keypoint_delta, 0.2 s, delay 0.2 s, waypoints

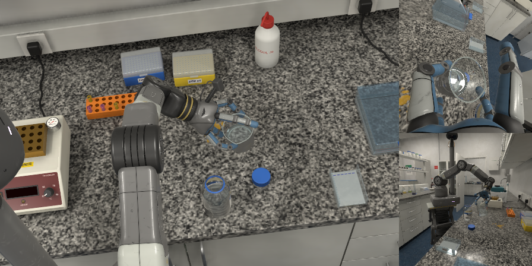R -4 1114 760, 81 58 -7, -27 26 -93, 64, tips 0 -39 123, 79 0 121, 0 38 123, -79 0 121. Camera 1283, -7 83 56, 100 8 0

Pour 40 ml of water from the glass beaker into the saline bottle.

R482488488502501469496502505t500530488i501500500m500458479r499500500
